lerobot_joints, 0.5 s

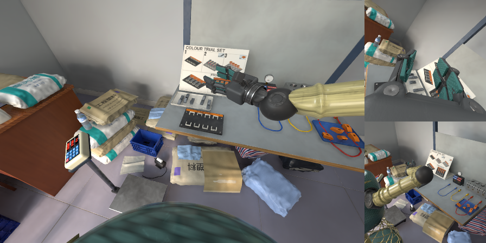R joints 141 46 45 140 -16 34 111, 622 10 306, 65 75 -7, 71 -58 39, 53. Torso joints 514. Head 13 45. Camera 129 18 546, 69 16 -70, 23 -97 0
{"j1.pos": 141.5, "j2.pos": 45.9, "j3.pos": 45.3, "j4.pos": 139.9, "j5.pos": -15.9, "j6.pos": 33.6, "j7.pos": 110.7, "grip.pos": 47, "t1.pos": 514.3, "pan.pos": 13.3, "tilt.pos": 44.6}

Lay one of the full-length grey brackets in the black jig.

{"j1.pos": 140.6, "j2.pos": 28.7, "j3.pos": 42.1, "j4.pos": 135.3, "j5.pos": 8.8, "j6.pos": 54.3, "j7.pos": 110.7, "grip.pos": 44, "t1.pos": 513.8, "pan.pos": 13.3, "tilt.pos": 44.6}
